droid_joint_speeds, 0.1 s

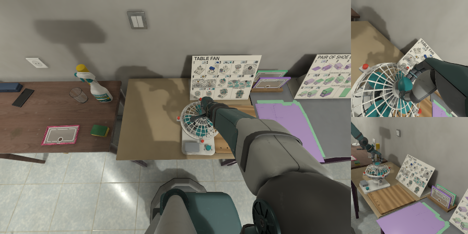R joints -86 29 113 1 -2, 81 555 252, 2 0 -100, 4 100 0, 38, tips 15 19 124, 21 72 125, 4 72 125. Torso joints 715. Base. Head 90 65. Camera -60 234 884, 0 42 -91, 100 0 0

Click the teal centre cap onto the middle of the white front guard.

[0.00, 0.04, 0.01, -0.05, 0.00, 0.76, 0.000, 0.000, 0.000, 0.000, 0.000, 0.000, 0.000, 0.000, 0.000, 0.000, 0.000, 0.000, 0.00, 0.00, 0.00]
